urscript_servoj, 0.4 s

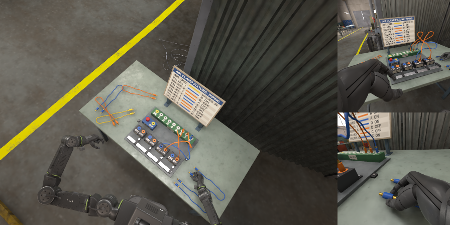R joints 0 60 -36 107 21 -15 91, 457 -233 -1, 21 69 -70, 95 -30 0, 5, tips 13 27 105, 13 52 106, 6 36 63, -9 34 55, -18 33 50. L joints 108 106 -101 104 127 -69 -9, 373 420 282, -15 -55 -82, -97 25 0, 14, tips 12 -21 104, 13 -58 105, 5 -36 62, -9 -34 55, -18 -33 50. Torso joints 815. Base. Camera 108 12 1652, 42 5 -90, 32 -94 10
servoj([-0.0026, 1.0450, -0.6354, 1.8597, 0.3600, -0.2644, 1.5869]) # right
rq_move(240) # right
set_thumb([0.013, 0.027, 0.105]) # right
set_index([0.013, 0.052, 0.106]) # right
set_middle([0.006, 0.036, 0.063]) # right
set_ring([-0.009, 0.034, 0.055]) # right
set_little([-0.018, 0.033, 0.050]) # right
servoj([1.8912, 1.8448, -1.7543, 1.8123, 2.2234, -1.2111, -0.1579]) # left
rq_move(212) # left
set_thumb([0.012, -0.021, 0.104]) # left
set_index([0.013, -0.058, 0.105]) # left
set_middle([0.005, -0.036, 0.062]) # left
set_ring([-0.009, -0.034, 0.055]) # left
set_little([-0.018, -0.033, 0.050]) # left
set_torso([0.815])
set_base([0.000, 0.000, 0.0000])

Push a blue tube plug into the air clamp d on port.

servoj([-0.0037, 1.0444, -0.6351, 1.8583, 0.3590, -0.2630, 1.5864]) # right
rq_move(255) # right
set_thumb([0.015, 0.045, 0.098]) # right
set_index([0.016, 0.035, 0.099]) # right
set_middle([0.006, 0.036, 0.060]) # right
set_ring([-0.009, 0.034, 0.053]) # right
set_little([-0.017, 0.033, 0.048]) # right
set_index([0.013, -0.057, 0.105]) # left
set_middle([0.005, -0.036, 0.061]) # left
set_ring([-0.009, -0.034, 0.054]) # left
set_base([0.000, 0.000, 0.0001])
